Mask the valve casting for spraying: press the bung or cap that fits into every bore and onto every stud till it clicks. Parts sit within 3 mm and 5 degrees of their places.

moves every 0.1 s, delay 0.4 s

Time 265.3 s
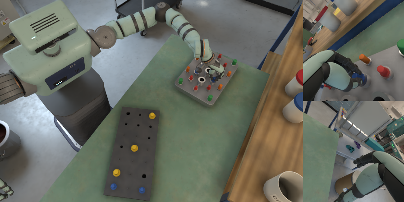C560 R408646278500600500550500414081t513490603i518589604m503590605e331638306 L581712406502600500401502515004t513469604i520453605m504452604e517669473

hold
hold
L499504501t501493498i499504499m500503499
L499500501t500499500i500501500m500501500
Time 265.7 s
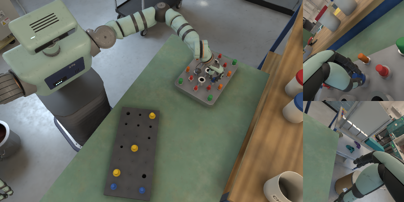C560 R408646278500600500550500414081t513490603i518589604m503590605e331638306 L581713406502600500401503514004t512469604i520453605m504452604e517670473

L500498501t500501500i500499500m500499500
L499495501t500502500i500498500m500498500
L499487501t500502500i500497500m500497500
L497480498t500502500i500497500m500497500
L487480485500503500500t500502500i500497500
L477485469500506500500i500497500
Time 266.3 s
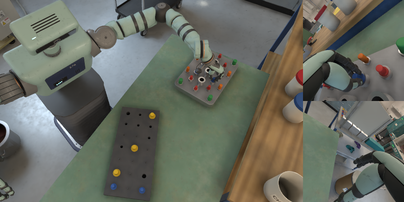C560 R409646278500600500550500414081t513490603i518589604m503590605e331638306 L581713406501600500401501515006t512471604i520453605m504451605e517670473

L472491460500508500500t501501500i500497500m501499500
L469496457500509500500t501501500m501499500
L468499457500509500500
L469499457500509500500
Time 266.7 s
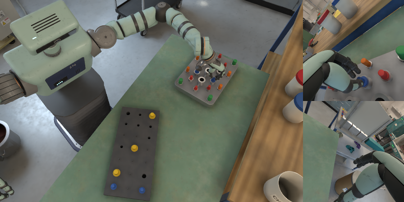C560 R409646279500600500550500414081t513490603i518589604m503590605e331638306 L579707403501600500401501516012t512473604i520449605m504448605e518669472

L469499457500510500500m500499500
L468500457500510501500
L468500457499509501500
L469499457499509500500
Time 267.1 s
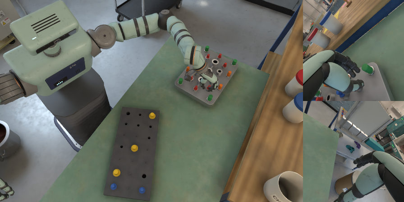C560 R409646278500600500550500414081t513490603i518589604m503590605e331638306 L566705384502600500404501529015t513475604i520447605m505447605e521673463

L469499457500510500500
L469499457500510500500
L469500457499509500500
L468499457499509500500
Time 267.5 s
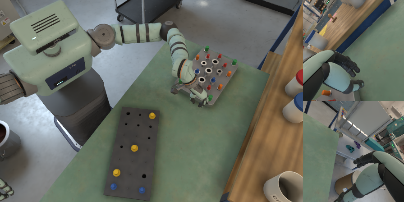C560 R409646278500600500550500414081t513490603i518589604m503590605e331638306 L554705367501600500409501541016t513475604i520446605m505446605e524678448

L468499458500510500500
L469499458499510500500
L469500457499509500500
L469500458499509500500
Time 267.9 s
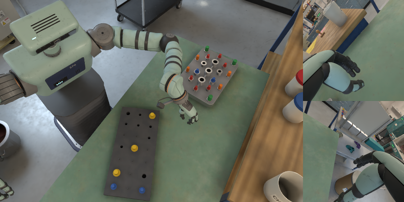C560 R409646278500600500550500414081t513490603i518589604m503590605e331638306 L539706345501600500416501555016t513475604i520446605m505446605e524681431

L469499458499510500500
L470499458499510500500
L469500458499509500500
L469500458499509500500
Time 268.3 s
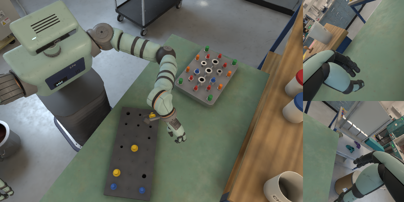C560 R409646278500600500550500414081t513490603i518589604m503590605e331638306 L526706325501600501425500567016t513475604i520446605m505446605e519682412

L470499458499509500500
L470500458498509500500
L472504462498509500500
L477508468499508500500
